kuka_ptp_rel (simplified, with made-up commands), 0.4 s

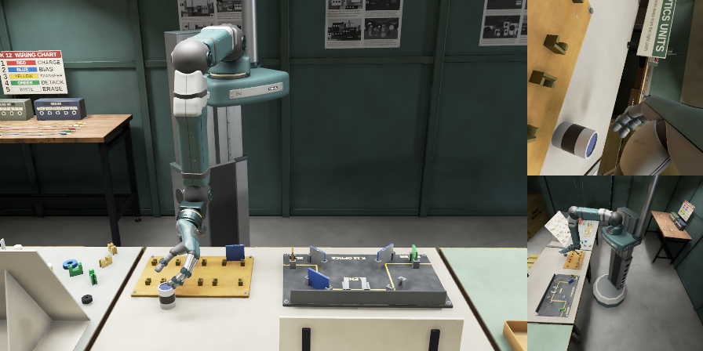R joints 48 85 96 -62 -65, 419 -437 85, -2 -80 -60, 100 -3 0, 68, tips 15 5 124, 21 88 125, 4 88 125. Torso joints 862. Base. Camera 1389 -855 728, -75 56 -35, 60 80 -2

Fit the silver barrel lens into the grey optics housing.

PTP_REL {A1 -0.17, A2 4.05, A3 -4.37, A4 0.33, A5 0.08}
GRIP(54.8)
SET_thumb({thumb_x 0.0, thumb_y 7.0, thumb_z 0.0})
SET_index({index_x 0.0, index_y -7.6, index_z 0.0})
SET_middle({middle_x 0.0, middle_y -7.4, middle_z 0.1})
